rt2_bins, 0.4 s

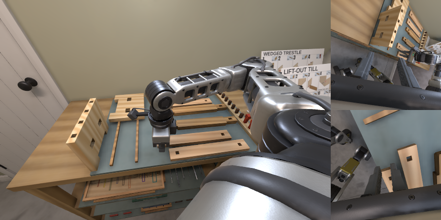R 301 -213 83, 0 0 -100, 77 -64 0, 20. L 437 162 326, 12 -68 -73, -33 -72 62, 50. Base. Camera 104 -56 459, 57 -51 -64, -66 -75 0

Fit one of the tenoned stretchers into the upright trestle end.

0 120 123 103 128 128 150 209 128 128 128 128 128 128 139 128 128 128
